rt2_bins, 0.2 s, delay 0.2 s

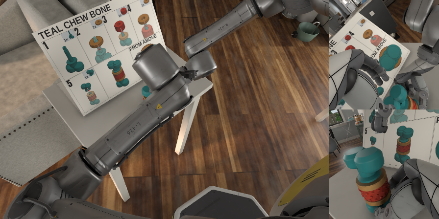R 570 80 19, -35 66 -67, 88 47 0, 12, tips 15 31 134, 17 68 135, 7 48 67, -11 46 60. L 567 81 156, 9 -1 -100, -92 38 -8, 47, tips 13 -19 134, 26 -82 135, 8 -82 136, -11 -44 72. Base. Camera 179 313 691, 43 -33 -84, -53 -84 6

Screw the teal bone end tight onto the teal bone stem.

0 128 128 128 128 128 128 255 128 128 128 128 128 128 128 128 128 128 128 128 128 128 127 127 141 146 140 128 128 128 128 128 128 128 128 128 128 128 128 128 128 128
